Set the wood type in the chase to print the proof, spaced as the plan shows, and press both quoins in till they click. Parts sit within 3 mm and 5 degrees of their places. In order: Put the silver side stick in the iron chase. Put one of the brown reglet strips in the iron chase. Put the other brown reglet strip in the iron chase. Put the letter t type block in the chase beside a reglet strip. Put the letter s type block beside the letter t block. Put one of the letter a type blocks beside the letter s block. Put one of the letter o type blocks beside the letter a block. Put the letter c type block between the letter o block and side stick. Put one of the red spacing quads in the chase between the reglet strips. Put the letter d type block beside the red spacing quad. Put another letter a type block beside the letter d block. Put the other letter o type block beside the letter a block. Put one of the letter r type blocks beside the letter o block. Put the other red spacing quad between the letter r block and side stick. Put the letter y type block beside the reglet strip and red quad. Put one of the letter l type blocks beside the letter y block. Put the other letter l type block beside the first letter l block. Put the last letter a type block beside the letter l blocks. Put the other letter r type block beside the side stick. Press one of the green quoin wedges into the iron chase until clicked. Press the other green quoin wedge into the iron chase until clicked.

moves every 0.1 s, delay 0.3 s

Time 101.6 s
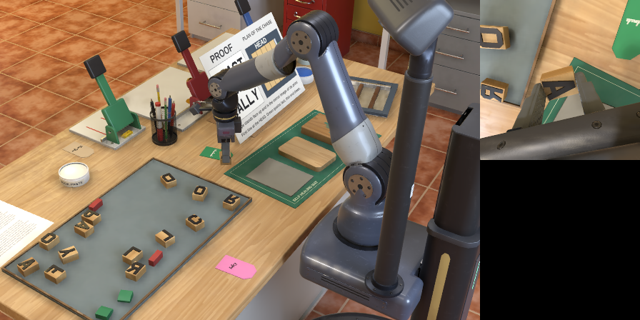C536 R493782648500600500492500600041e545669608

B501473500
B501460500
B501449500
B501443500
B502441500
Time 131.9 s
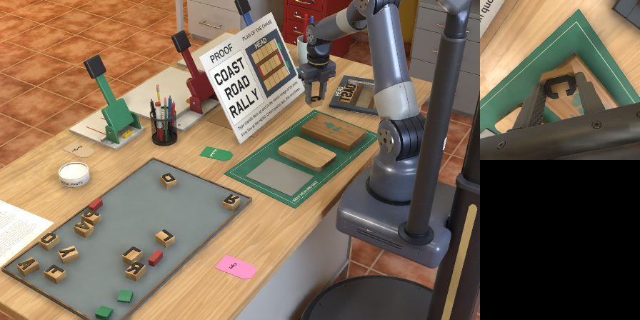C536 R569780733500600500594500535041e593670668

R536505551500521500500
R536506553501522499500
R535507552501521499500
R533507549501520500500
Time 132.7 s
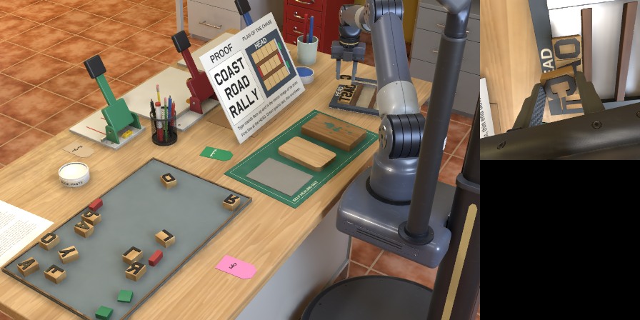C536 R597786775500600500597500477041e605694697

R504501506500503500500
hold
R500499499
hold
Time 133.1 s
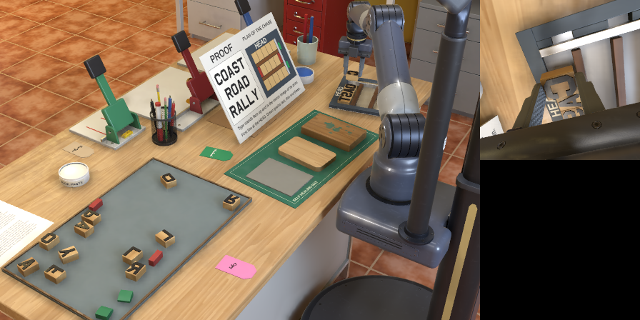C536 R603787783500600500594500466041e607703702

hold
R502502502
R504505505
R504507504
R502507502
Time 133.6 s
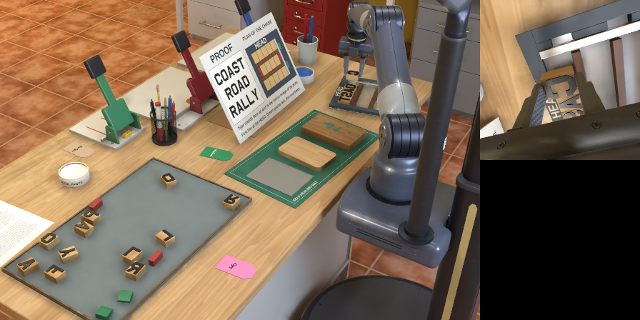C536 R603788784500600500594500466041e607703703

R500508501
R500508500
R500509499
R500510499500499500500
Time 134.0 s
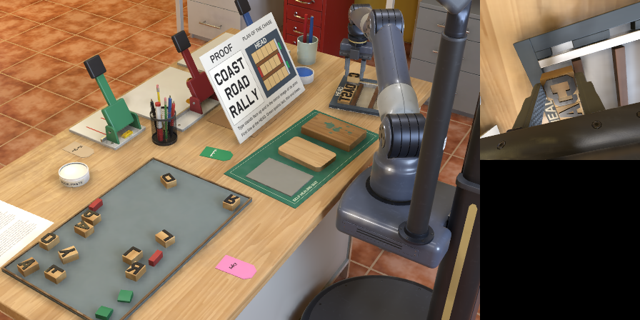C536 R604792785500600500594500466041e608707705

R499509499
R498507498
R498504498
R499502498
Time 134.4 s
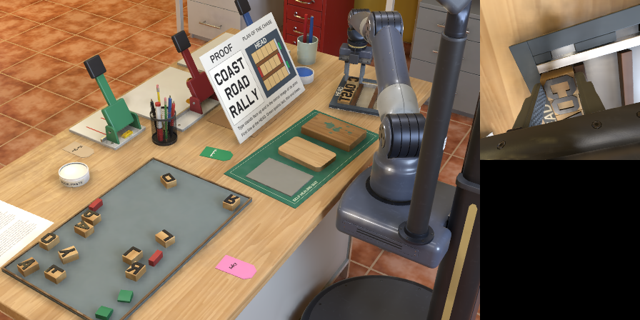C536 R604796785500600500594500467041e608708705

hold
hold
hold
hold
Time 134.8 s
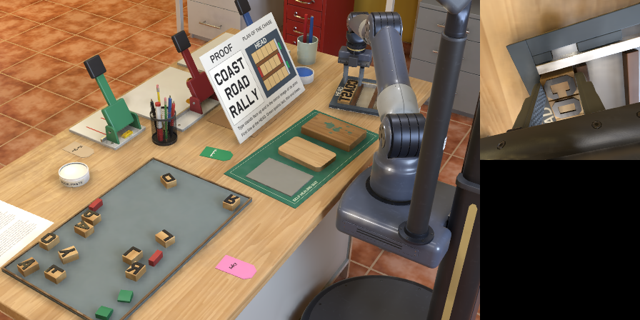C536 R603797785500600500594500467041e607709705

R499499499
R499499498
R499499497
R499499498
R499499498500500500500
hold
R499499499500500500510
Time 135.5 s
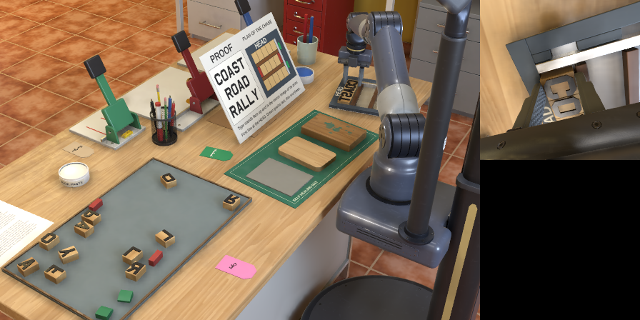C536 R603797784500600500594500467041e607708705

R499499499500500500505
hold
hold
hold
hold
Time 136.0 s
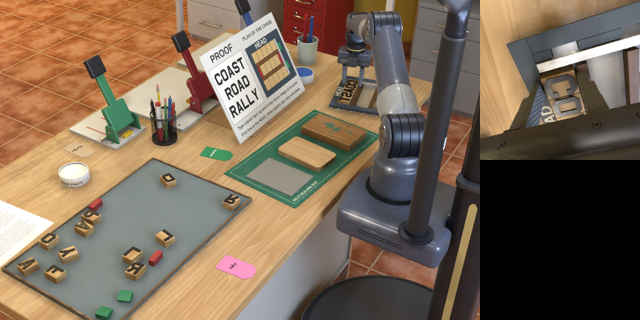C536 R603797784501600500594499467046e607708705

R500494499
R500488498
R496481496500499500500
R489478493500496500500
R476479487500492500500
R463484481500489500500
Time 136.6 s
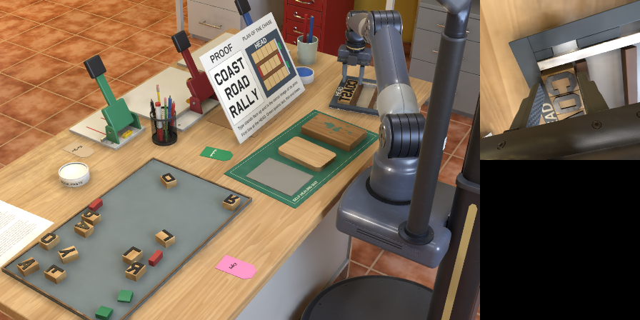C536 R602793784501600500595499467046e607705704

R454488476500486500500
R451492474500485500500
R455494476500486500500
R464495480500488500500
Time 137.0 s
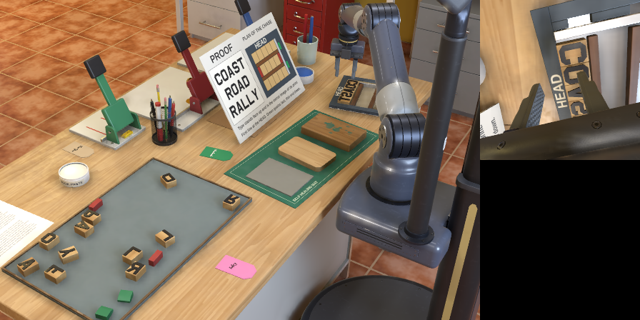C536 R590786778501600500598499480046e600696698

R475496486500492501500
R485497491499495501500
R494498496
hold
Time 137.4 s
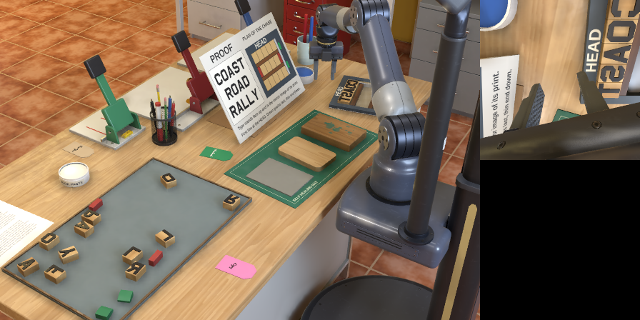C536 R572784768501600501600499500046e592691692

hold
hold
B500504500
B500512500
B500521500
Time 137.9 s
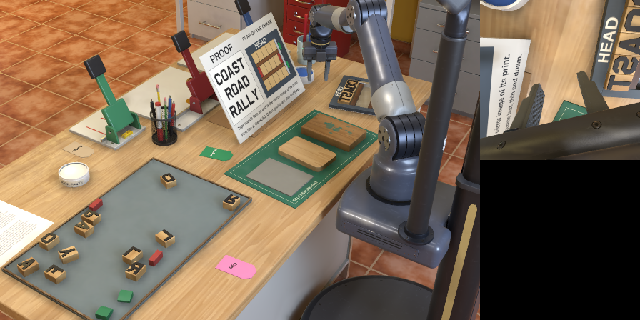C536 R570784767500600500600500503046e591691692

B499529500
B499537500
R500499498 B499544500
B500550500
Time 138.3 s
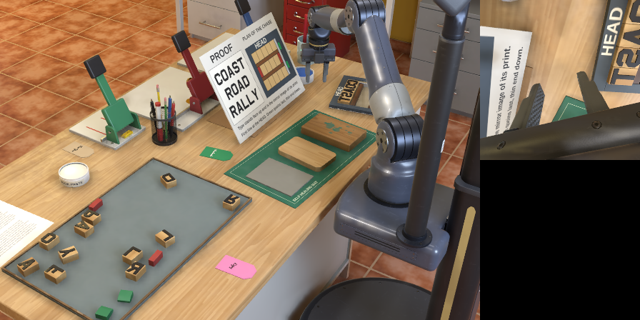C536 R566784762500600500600500502046e587691685

B500556500
B499560500
B499564500
B499567500
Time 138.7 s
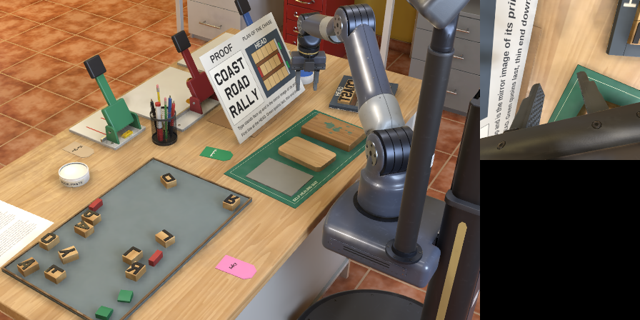C536 R553784742500600500600500502046e575691667

B499570500
B499571500
B499570500
B499568500
